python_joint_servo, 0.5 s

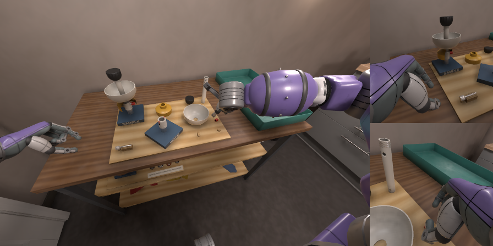R joints 113 71 -100 123 -142 87 -43, 506 -344 62, 32 11 -94, 32 -95 0, 17, tips 17 24 107, 17 69 108, 6 44 74, -10 40 66. L joints 58 64 -26 114 -101 50 -152, 520 201 117, 2 -51 -86, -97 20 -14, 15, tips 15 -26 124, 15 -68 126, 6 -44 74, -10 -40 66. Torso joints 368. Base. Head -24 47. Camera 177 -32 447, 62 -27 -73, -40 -92 0
right.servo_j([1.980, 1.237, -1.740, 2.138, -2.477, 1.517, -0.756])
right.gripper.move(0.017)
right.move_thumb(0.017, 0.024, 0.107)
right.move_index(0.017, 0.069, 0.108)
right.move_middle(0.006, 0.044, 0.074)
right.move_ring(-0.010, 0.040, 0.066)
left.servo_j([1.010, 1.120, -0.452, 1.989, -1.768, 0.868, -2.659])
left.gripper.move(0.015)
left.move_thumb(0.015, -0.026, 0.124)
left.move_index(0.015, -0.068, 0.126)
left.move_middle(0.006, -0.044, 0.074)
left.move_ring(-0.010, -0.040, 0.066)
torso.move(0.368)
base.move(0.000, 0.000, 0.000)
head.move(-0.413, 0.820)

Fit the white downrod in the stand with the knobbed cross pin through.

right.servo_j([2.131, 1.241, -1.644, 2.025, -2.311, 1.421, -1.278])
right.gripper.move(0.024)
right.move_thumb(0.016, 0.020, 0.107)
right.move_index(0.016, 0.074, 0.108)
right.move_middle(0.006, 0.043, 0.074)
right.move_ring(-0.010, 0.040, 0.065)
left.servo_j([0.978, 0.940, -0.565, 2.082, -2.197, 0.889, -2.342])
left.move_thumb(0.015, -0.025, 0.124)
left.move_index(0.016, -0.068, 0.125)
left.move_middle(0.006, -0.044, 0.075)
head.move(-0.412, 0.820)
